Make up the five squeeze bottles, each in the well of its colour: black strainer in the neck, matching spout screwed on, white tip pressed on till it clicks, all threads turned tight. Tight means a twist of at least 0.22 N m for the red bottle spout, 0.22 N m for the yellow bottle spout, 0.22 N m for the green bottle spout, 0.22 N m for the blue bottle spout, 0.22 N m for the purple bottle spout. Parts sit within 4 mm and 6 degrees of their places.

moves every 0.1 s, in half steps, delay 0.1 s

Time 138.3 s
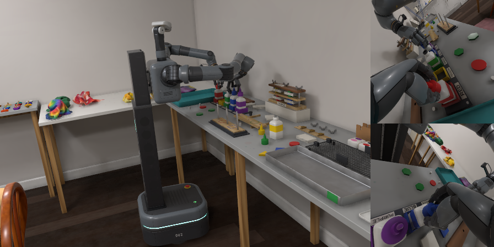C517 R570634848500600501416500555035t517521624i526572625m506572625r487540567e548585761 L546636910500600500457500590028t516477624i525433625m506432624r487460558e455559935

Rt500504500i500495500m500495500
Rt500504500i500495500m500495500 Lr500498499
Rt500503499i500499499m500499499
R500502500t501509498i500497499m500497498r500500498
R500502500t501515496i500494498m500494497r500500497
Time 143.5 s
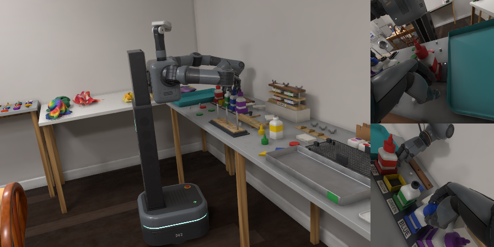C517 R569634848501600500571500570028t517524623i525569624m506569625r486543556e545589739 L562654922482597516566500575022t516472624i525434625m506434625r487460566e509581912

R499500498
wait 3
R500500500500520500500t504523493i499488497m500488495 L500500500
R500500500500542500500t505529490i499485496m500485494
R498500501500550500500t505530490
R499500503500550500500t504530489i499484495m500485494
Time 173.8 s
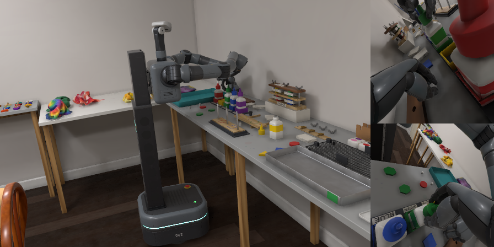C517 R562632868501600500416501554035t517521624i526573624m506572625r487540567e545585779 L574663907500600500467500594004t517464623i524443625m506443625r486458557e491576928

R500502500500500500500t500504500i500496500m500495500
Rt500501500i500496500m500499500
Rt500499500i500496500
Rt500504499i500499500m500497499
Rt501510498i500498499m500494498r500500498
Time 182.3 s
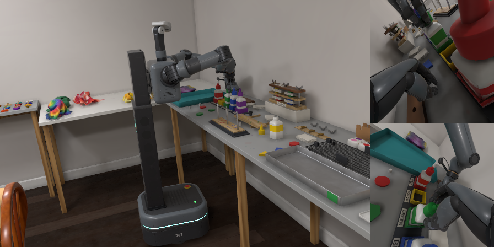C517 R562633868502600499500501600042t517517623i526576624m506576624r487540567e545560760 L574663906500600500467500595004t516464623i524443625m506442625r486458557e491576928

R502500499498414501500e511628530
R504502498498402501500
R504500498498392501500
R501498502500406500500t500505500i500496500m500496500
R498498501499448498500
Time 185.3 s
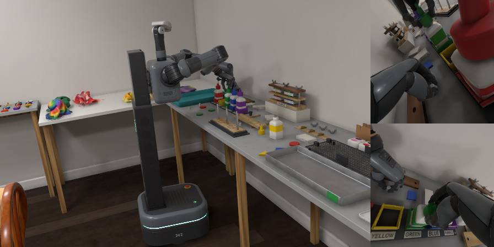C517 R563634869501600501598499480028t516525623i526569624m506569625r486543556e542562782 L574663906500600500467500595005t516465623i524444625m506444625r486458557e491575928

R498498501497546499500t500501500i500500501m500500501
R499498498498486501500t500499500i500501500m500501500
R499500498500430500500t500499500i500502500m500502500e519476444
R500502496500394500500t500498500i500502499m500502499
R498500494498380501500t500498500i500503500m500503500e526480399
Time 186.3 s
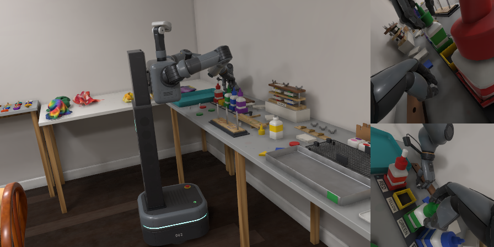C517 R562634868502600499563500577042t516517624i526576625m506576625r487540563e545560763 L574663906500600500467500595005t516465623i524444625m506444625r486458557e491576928

R503498501501420502500
R504498500501430502500
R504496500500434500500e509534496
R500500500500434500500e519582494
R498500501500424500500e519620505
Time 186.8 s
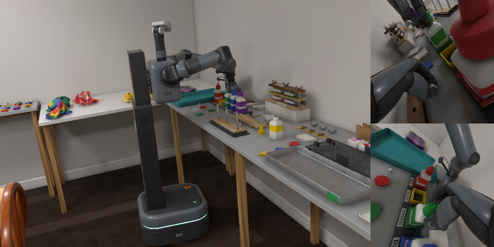C517 R562634868502600499494501600043t517517624i526577625m506577625r487540566e547566759 L574663906500600500467500595005t516465623i524444625m506444625r486458557e491575928

R502500499500414500500e509628531 Le500502500
R504500498498402501500
R504502498497392499500
R501500502499404498500t500505500i500495500m500494500
R498498501498448501500
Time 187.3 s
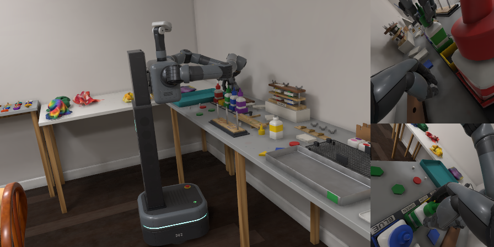C517 R563634868501600501425501566043t517517624i526577625m506577625r487540567e547585772 L575663906500600501467500595005t516465623i524444625m506444625r486458557e491576928

R500496500497484499500t500505500i500495500m500494500
R501498497t500505500i499495500m500494500
R501500497499522498500i499495500m500494500
R500502500499568498500t500501500i499494500m500494500
R500502500502600499500t500505499i500498499m500498498
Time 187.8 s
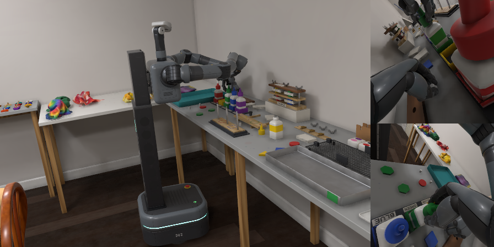C517 R563633868502600499423502564030t517522624i526570625m506568625r487540567e546585778 L574663906500600500467500595005t516465623i524444625m506444625r486458557e491576928

R497502497503602501500t501512497i500496498m500496497r500500497e510448406 Le500500500
R495502498503596501500t502518496i500494498m500494497e500392439
R498500501502586499500t502516496r500500497e490384467
R498500501502576499500i499492499m500492498r500500497
R497500499502568499500r500500497e486434497
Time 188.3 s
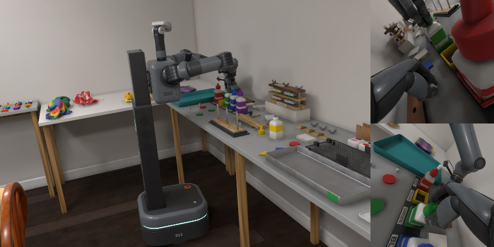C517 R563634868502600499500501600028t516525623i526570624m506568625r487540563e547568759 L574663906500600500467500595005t516465623i524444625m506444625r486458557e491575928

R497500499503570501500
R497500499503578501500t503514497r500500497
R499500503502584499500
R499502503502594499500e500506541
R500502504500606500500i499492498r500501498
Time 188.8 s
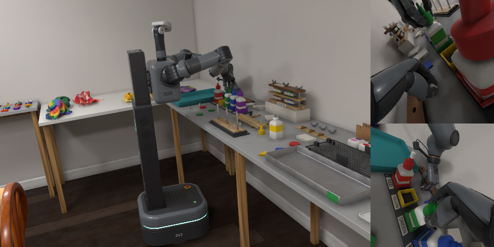C517 R562634868501600500565499576028t517524623i526569625m506568625r487541559e546561761 L574663906500600500467500595005t516465623i524444625m506444625r486458557e491575928

R502500504500616500500e489498590
R502500504502620499500
R501500502502620499500r500501499e476512604
R501500502500622500500
R498500501498596501500t501508499i500496499m500496499
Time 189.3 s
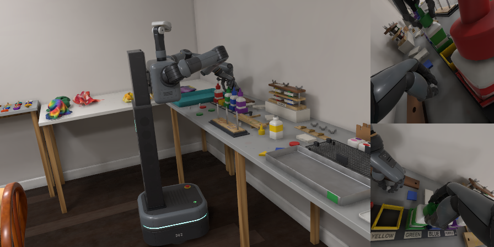C517 R563634869501600501595499469028t517524623i526569625m506568625r487542557e541563787 L574663906500600501467500595005t516465623i524444625m506444625r486458557e491575928

R498498501498548501500t499500500i500500501m500499500r500499500 Lt502491497i500504498m500505497
R499498498497486499500t500499500i500501500m500501500
R498500496497428499500t500499500i500502500m500502500e518476446
R498502496498392501500t501498500i500502500m500503500
R497500497501382502500t500498500i500503500m500503500e526480399
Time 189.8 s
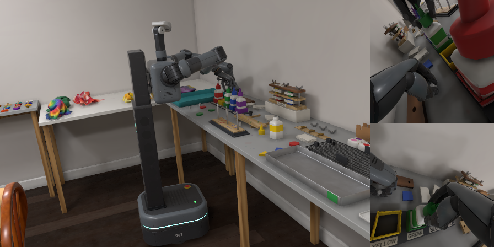C517 R563634869502600500598498483032t517522624i526571625m506569625r487541557e540563788 L574663906500600500467500595004t518464623i524443624m506444624r486458557e491575928

R497502497501380502500t500494500i501506500m500507500r500499504
R498502496498378501500t500496500i500505500r500499505e514496402
R498500496500386500500r500500507 Lt499491497m500504498
R499498498500400500500t500499500r500500506e500490445
R501500497501410502500e493476475
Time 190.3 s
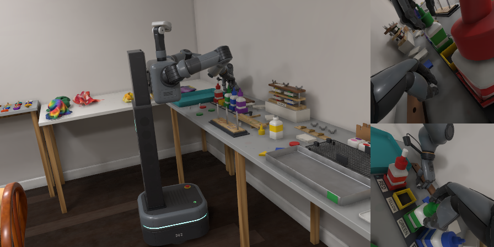C517 R562634868502600499564499577043t517517624i526577625m506577625r487540563e545561763 L574663906500600500467500595004t517464623i524443624m506444624r486458557e491575928

R503498501501420502500i500500499
R503498501500430500500r500500501
R503498501500436500500e511538495
R502498499500434500500e520586491
R500500500500424500500e520620506
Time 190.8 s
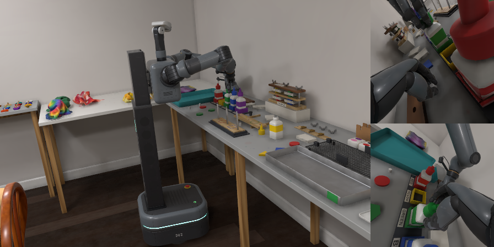C517 R562634868502600499500501600043t517517624i526577624m506577625r487540566e545560760 L574663906500600500467500595004t517464623i524443624m506443624r486458557e491575928

R502500499500414500500e509628531 Le498502501
R504500498498402501500e497598564
R504502498497392499500
R499500503498406501500t500505500i500496500m500494499
R499496503500448500500
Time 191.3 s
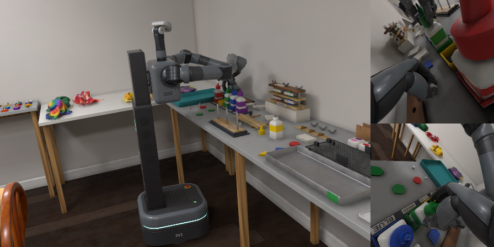C517 R563634868501600500425501566043t517517624i526577624m506577625r487540566e547586772 L574663906500600501467500595004t517464623i524443624m506443624r486458557e491576928

R500498500499484498500t500505500i500496501m500494500
Rt500504500i500496500m500495500
Rt500504500i500496500m500495500
Rt500504500i499494500m500495500
Rt500499500i500498500m500501500
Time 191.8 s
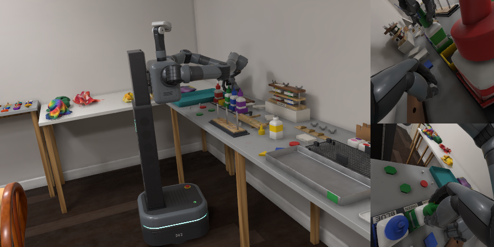C517 R563634868501600500416501555031t517522624i526571625m506569625r487540566e545586780 L574663906500600501467500595004t517464623i524443624m506443624r486458557e491576928

Rt500506499m500498499
Rt501512497i500496499m500495498r500500497
R501502497500522500500
R499502498499568498500t501512497i500494498m500493498r500500497e518492425
R499500498500598500500i499493499m500492498r500500497
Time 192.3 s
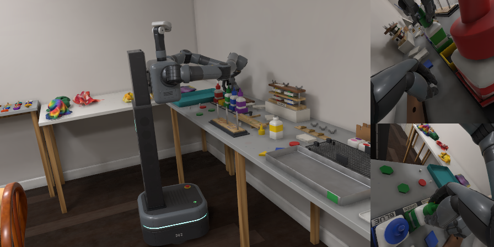C517 R563634868502600500424502565029t517524623i526570625m506569625r487540564e545586778 L574663907500600500467500595004t517464623i524443624m506443624r486458557e491576928

R497500497503602501500t501513497i499492498r500500497e511460406
R497500497504594500500t502515496m500491497
R497500499502588499500t502516496r500500497
R496502502502582499500e498476470
R494502502503580501500r500501497e500528480
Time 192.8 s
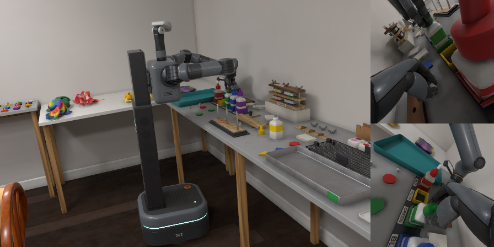C517 R563634868502600499500501600028t517524623i526569624m506568624r487540560e548577757 L574663906500600500467500595004t517464623i524443624m506443624r486458557e491576928

R494502502503592501500e499582498 Le500500500
R498500501502608499500e499578527
R501498502502584499500r500501499
R499498503501538497500
R500500500499510498500
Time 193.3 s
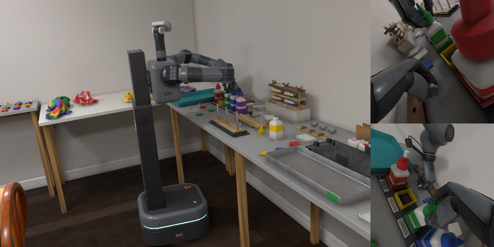C517 R562634868501600500570499572028t517524623i526570624m506568624r487542557e548588758 L574663906500600500467500595004t517464623i524443624m506443624r486458557e491576928

R500500500
hold
hold
R498500501500520500500t503524493i499488497m500488496
R498500501500540500500t504530490i499485496m500485494r500501500
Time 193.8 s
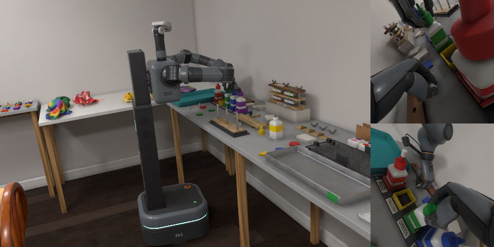C517 R562634868502600500572499570028t517524623i526570624m506568624r487542557e548588759 L574663906500600500467500595004t517464623i524443624m506443624r486458557e491576928

R500500500500550500500
R501500502500550500500t504530490i499484496m500485494
R499498503502550499500
R500498500502550499500
R500498500500550500500
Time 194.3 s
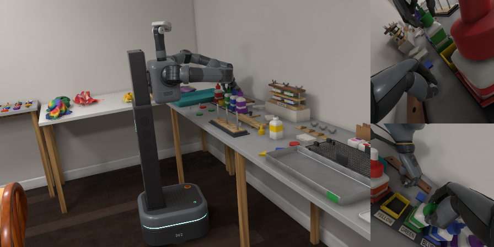C517 R562634868501600500595499531027t517525623i526569625m506568624r486543557e547591768 L574663906500600500467500595004t517464623i524443624m506443624r486458557e491576928

R501500502500550500500e491500550
R501500502499550498500
R500500500499550498500
R500500500500550500500e488484549
R501500502500552500500e489464544
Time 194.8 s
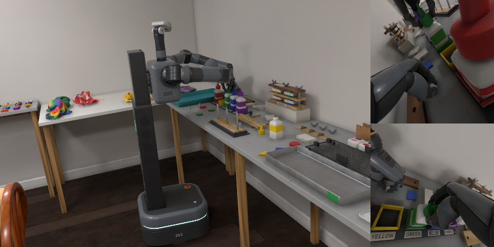C517 R562634869501600500599499485027t513525623i525568625m506568625r486543557e544592780 L574663906500600500467500595004t517464623i524443624m506443624r486458557e491576928

R500500500500552500500t509531489m500483493r500500499e488458547
R500500500500548500500e487458545
R500500500500530500500t513530489
R499498498500512500500
hold
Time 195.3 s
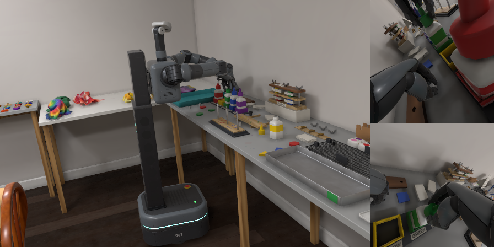C517 R563634869501600500587499451026t512525623i525567624m506569625r486543556e541583790 L574663907500600500467500594004t517464623i524443624m506443624r486458557e491576928

hold
Rt509523493i499490497m500486495e500492504
R500498500t503508499i500497499m500495499
Rt499500500i500501500m500501500e499482503
R499496498t500499500m500501500
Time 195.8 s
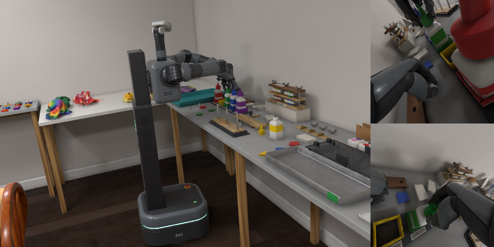C517 R563634869501600500587499451028t513524623i525567624m506569625r486543556e541582790 L574663906500600500467500595004t517464623i524443624m506443624r486458557e491576928

R500484496500500500500t500499500i500502500m500502500e501466497 Le502500499
R503466492500496500500t501498500i500502500m500502500e502448490 L499498498
R504442485500490500500t501495500i501506500m500505500r500499502e505436476 L498484494
R505428476500486500500t503493500i501507500m500506499r500499505e507442466 L494466485500498500500
R508436468498480501500t503495500m500504499r500499506 L488440468500494500500
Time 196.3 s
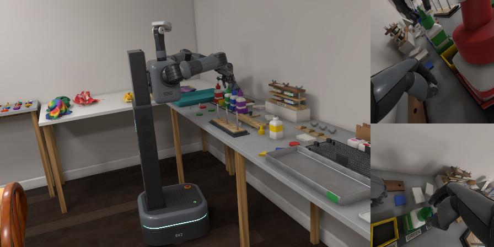C517 R563625867502600500589499455037t513520623i526572625m506574625r486542557e542571788 L574661906500600500467500594004t517464623i524443624m506443624r486458557e491575928

R512452458498472501500t503498500r500499505 L484416453500490500500
R519468437500460500500r500499505 L480402439500486500500e456440510
R524478415500450500500r500499504 L477398427498486501500e459438505
R531480400500444500500r500499504 L475398422498486501500
R534478392498444501500 L474400424501486502500
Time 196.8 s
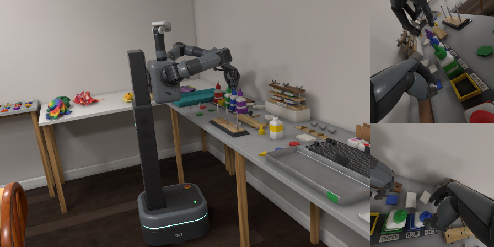C517 R568615851502600500599498489044t517517623i526577625m506577624r487541565e546563766 L569638891500600500457500590004t517464623i524443624m506443624r486458557e481562930

R535476389498446501500 L476412434500486500500
R535474391500450500500e453496352 L480430443498488501500
R537474388500456500500e438494361 L481456447498490501500
R538472386498460501500e428490379 L484478448498490501500e493480494
R538474381498466501500 L486492458498492501500
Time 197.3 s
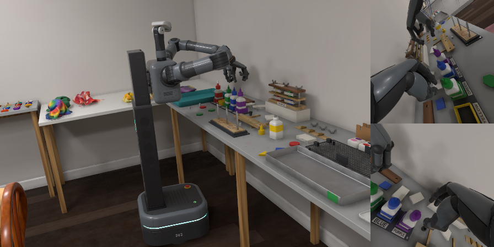C517 R579608818502600500592498538044t517517623i526577625m506577624r487540567e533562719 L563619873500600500446500584004t517464623i524443624m506443624r486458557e473552930

R538472381498470501500 L489500470500494500500
R537472384498476501500 L494502485
R538472386498482501500
R533478401500490500500
R527480421500494500500
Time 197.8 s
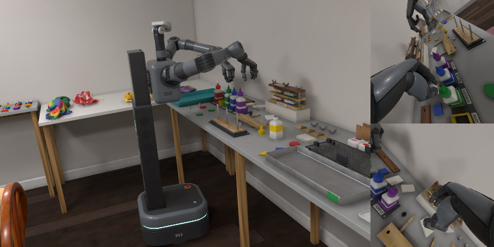C517 R587601790502600500583499555044t517517623i526577625m506577624r487540567e517560703 L562619869500600500444500583004t517464623i524443624m506443624r486458557e473551929

R518488446
R510492467
R504496485
hold
hold
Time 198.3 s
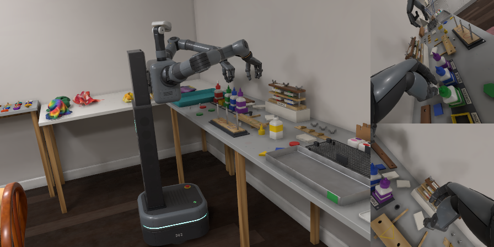C517 R591599780501600500582499557044t517517623i526577625m506577624r487540567e510559699 L562619869500600500444500583004t517464623i524443624m506443624r486458557e473551929

hold
hold
hold
R499500503
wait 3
L495506498
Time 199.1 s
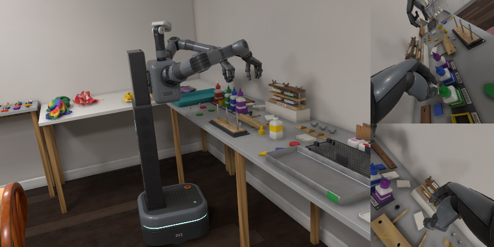C517 R591599780501600499582499557044t517517623i526577625m506577624r487540567e510559699 L562619869500600500444500583004t517464623i524443624m506443624r486458557e473551929

L491512495499500498500
L492518497
L497520499
L500522500
L500524500
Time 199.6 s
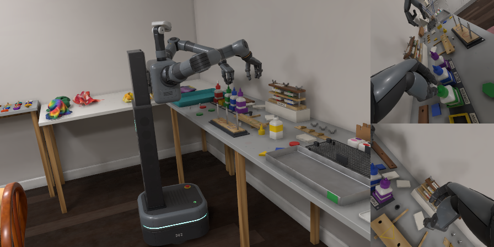C517 R591599780501600499582499557044t517517623i526577625m506577624r487540567e510559699 L561623868501600500444501583004t517464623i524443624m506443624r486458557e472552930

L500520500
L498518501
L500516500
hold
hold
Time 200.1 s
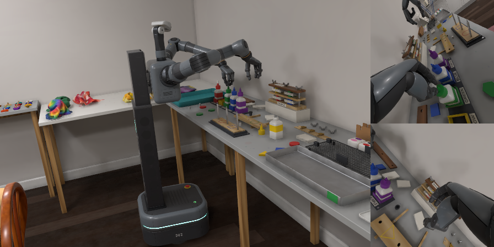C517 R590599780501600499582499557044t517517623i526577625m506577624r487540567e510559699 L561626868501600500444501583004t516464623i524444624m506444624r486458557e473553930

hold
L499504503t500495499i500502500m500501500
L499500503t501500500i500501500m500501500
Lt500501500i500499500m500499500
Lt500502500i500499500m500499500
Lt500502500i500497500m500497500
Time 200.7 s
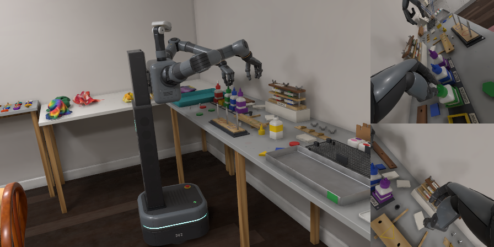C517 R591599780501600499582499557044t517517623i526577625m506577624r487540567e510560699 L561625868501600499444501583006t516466623i524443624m506444624r486458557e473553930

L500500500t500503500i500497500m500497500
L500486500t500505500i501493500m500493500r500501504
L500472500t501497500i500503500m500502500r500502510
L501464497t501495500
L501466493501500502500i500505500m500504500
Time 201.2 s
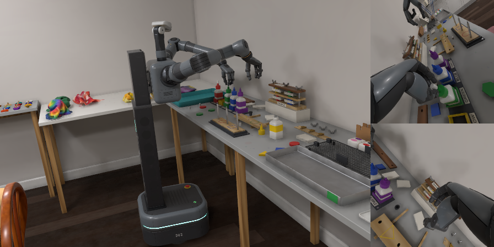C517 R591599780501600499582499557044t517517623i526577625m506577624r487540567e510559699 L561623868501600500444501583015t516470623i525438625m506438624r487459560e472552930

L500478496t500496500i499505500m500504500e504490494
Lt500496500i500505500m500504500e502492495
L500500500i500505500
Lt500496500m500504500
Lt500496500m500503500
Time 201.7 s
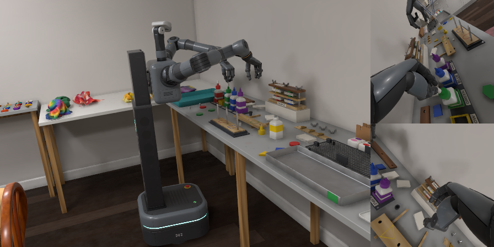C517 R591599780501600499582499557044t517517623i526577625m506577624r487540567e510560699 L561618867500600500444500583000t517462623i524447625m506446624r487460566e472550929

L500504500t500499500i500501500m500499500
L500512500t500495498i500504498m500502499r500500499
L500518500t501490496i499507497m500504498r500500497
L500520500t502485494i499509496m500507497
L500522500t501493498i500505499m500502500r500500497
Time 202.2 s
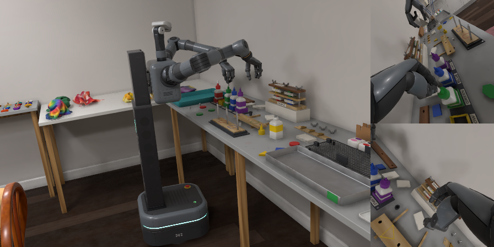C517 R591599780501600499582499557044t517517623i526577625m506577624r487540567e510560699 L561620867500600500444500583000t516459623i524448624m506449623r487459565e473551929

L497530499t502489497i499508498m500503499r500500497
L498536501t502487495i499509497m500504498
L500542500r500500497
Lr500500497
hold
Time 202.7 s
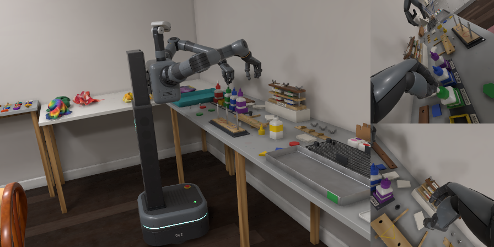C517 R590598780502600500582499557044t517517623i526577625m506577624r487540567e511560699 L561622867502600500444501583000t516459623i524450625m506451622r487459561e473552930

L501536502r500499497
hold
L501532502
L501514502r500499499
L501492502
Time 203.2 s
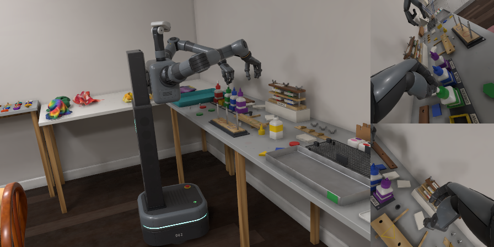C517 R590598780502600500582499557044t517517623i526577625m506577624r487540567e511560699 L561622867502600500444500583000t516458622i524450625m506451622r487458557e473552930

L504482509499496503500
L507474521500486500500r500499500
L507462541500474500500t502494498i500502499m500498500r500500502e471488504
R496498502 L511448561500464500500t501508501i501487502m500487502r500502506e461488506
L517442573500458500500t501518501i502482501m500480502r500502507e459492507
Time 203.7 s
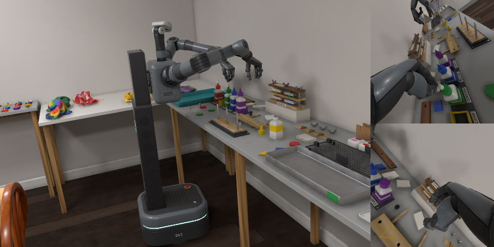C517 R591599780501600499582499557044t517517623i526577625m506577624r487540567e510560699 L562617872499600500436499577000t516458622i524449625m506450623r486457557e470551930

R501502502 L519442574500456500500t500519501i502483500m500482502e463496505
L517448565500460500500i501489499r500501505e473496503
L513458549500468500500m500496500
R499500498 L509472531500480500500r500500503
L506484519502488499500
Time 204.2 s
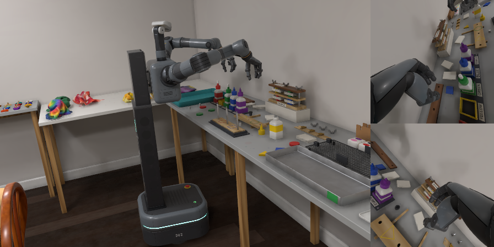C517 R591599780501600499582499557044t517517623i526577625m506577624r487540567e511559699 L566603889499600500413500549030t516477623i526430625m506430625r487460566e461549931

L504494509502494499500
hold
hold
L499500498
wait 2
L501502497
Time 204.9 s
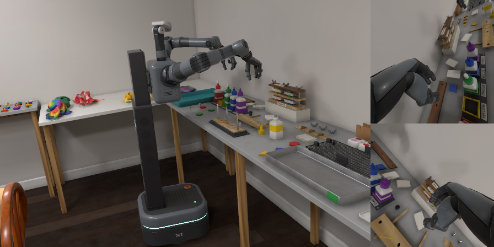C517 R591599780501600499582499557044t517517623i526577625m506577624r487540567e510559699 L567601892500600500410500544032t516477623i526429625m506429625r487460567e460549931

L501504493503500501500e509506500
L502506490503500503500e512510502
L503508488504500505500e515516504
L503508486504500505500e517516504
Re498494501 L502510484503498503500e518520505
